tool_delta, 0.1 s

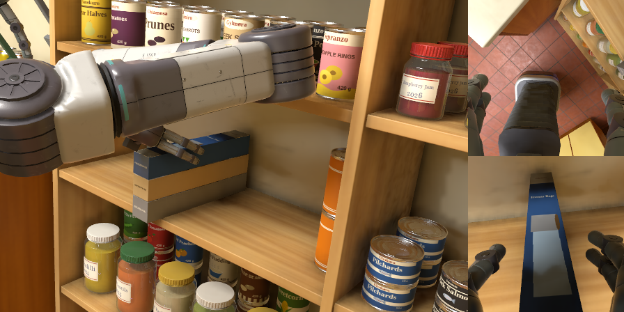R -91 337 1061, 60 49 63, 72 0 -69, 95, tips 0 -57 146, 12 56 147, -12 55 147. L -464 157 1011, 0 100 0, 99 0 10, 126, tips 0 75 145, 12 -74 147, -12 -74 147. Camera 1279, 3 31 95, 100 -9 0

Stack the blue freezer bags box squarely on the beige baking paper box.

R501502458500493499501t500500500i500500500m500500500 L500500500500500500500
